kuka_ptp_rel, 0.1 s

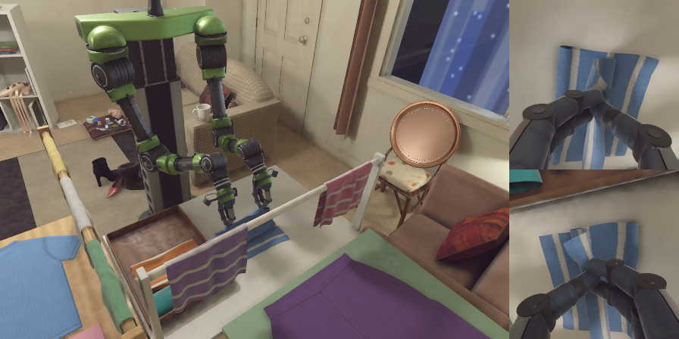R joints -20 21 95 -20 -69 -156, 654 -59 109, 17 0 -98, -98 9 -17, 0, tips 0 -2 144, 12 2 145, -12 1 146. L joints -14 19 98 -12 -68 -166, 655 109 110, 17 0 -98, 98 1 17, 0, tips 0 4 145, 12 0 145, -12 -8 147. Torso joints 551. Base. Camera 1385 -536 1004, -63 50 -59, 60 80 5

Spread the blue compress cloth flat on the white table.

R: PTP_REL {A1 -0.01, A2 -0.03, A3 0.09, A4 -0.01, A5 -0.04, A6 0.00}
L: PTP_REL {A1 -0.01, A2 -0.03, A3 0.09, A4 -0.01, A5 -0.04, A6 0.00}
